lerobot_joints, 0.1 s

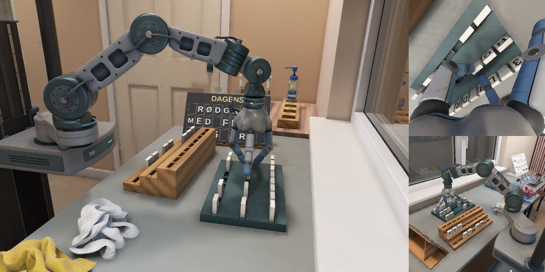R joints 36 -53 46 69 0 65 16, 661 48 80, 0 0 -100, 100 2 0, 18, tips 0 -18 157, 124 0 138, 0 19 158, -124 0 138. Torso joints 525. Base. Camera 718 -806 449, -21 92 -33, 97 23 1
{"j1.pos": 36.1, "j2.pos": -53.4, "j3.pos": 46.2, "j4.pos": 69.2, "j5.pos": -0.3, "j6.pos": 64.5, "j7.pos": 16.2, "grip.pos": 12, "thumb_x.pos": 0.0, "thumb_y.pos": -18.2, "thumb_z.pos": 157.2, "index_x.pos": 124.4, "index_y.pos": 0.0, "index_z.pos": 137.6, "middle_x.pos": 0.0, "middle_y.pos": 19.2, "middle_z.pos": 157.9, "ring_x.pos": -124.2, "ring_y.pos": 0.0, "ring_z.pos": 137.8, "t1.pos": 524.8, "forward.pos": 0.0, "left.pos": 0.0, "turn_left.pos": 0.0}

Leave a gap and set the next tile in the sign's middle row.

{"j1.pos": 36.2, "j2.pos": -53.5, "j3.pos": 46.6, "j4.pos": 69.4, "j5.pos": -0.2, "j6.pos": 63.7, "j7.pos": 16.2, "grip.pos": 12, "thumb_x.pos": 0.0, "thumb_y.pos": -19.0, "thumb_z.pos": 157.3, "index_x.pos": 124.3, "index_y.pos": 0.0, "index_z.pos": 137.7, "middle_x.pos": 0.0, "middle_y.pos": 19.1, "middle_z.pos": 157.8, "ring_x.pos": -124.1, "ring_y.pos": 0.0, "ring_z.pos": 137.9, "t1.pos": 524.7, "forward.pos": 0.0, "left.pos": 0.0, "turn_left.pos": 0.0}
